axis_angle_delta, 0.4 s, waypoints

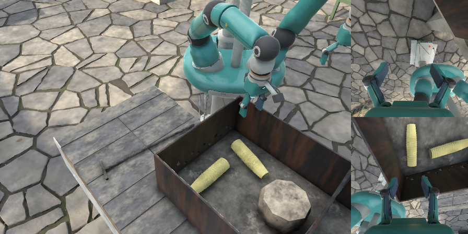R 568 -7 224, 0 0 -100, 55 -84 0, 58. L 419 290 321, 0 0 -100, 0 -100 0, 96. Camera 1269 -205 864, -71 -6 -70, -8 100 -1

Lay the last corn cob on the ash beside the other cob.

right position: -0.1 0.0 0.3; rotation: -0.32 0.94 0.14 0.2
left position: 0.0 0.0 0.0
